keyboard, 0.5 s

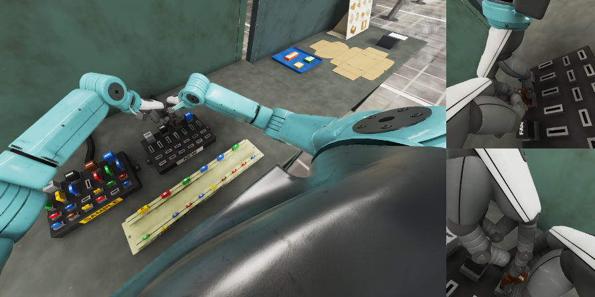R -199 455 434, -23 96 -12, -62 -5 79, 19, tips 16 30 124, 24 63 125, 6 63 125. L -238 428 373, -5 99 -13, -37 -14 -92, 0, tips 33 -78 95, 29 -110 122, 6 -40 64. Base. Camera 529, 0 84 54, 100 0 0

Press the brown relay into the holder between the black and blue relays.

R> x15 thumb -1 1 0 middle 0 1 1 L> d1 f2 w3
